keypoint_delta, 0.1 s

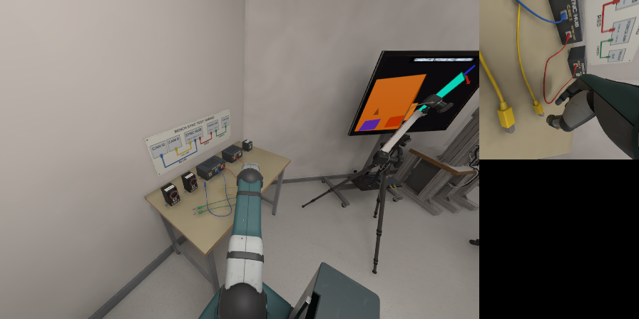R 97 768 902, 49 81 32, -54 0 84, 15, tips 15 26 124, 15 68 125, 7 43 74. Base. Head -53 34. Camera 826, 0 56 83, 100 0 0

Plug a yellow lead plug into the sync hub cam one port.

R500504496497499511503497504t500499500i500500500m500499500 B500500500
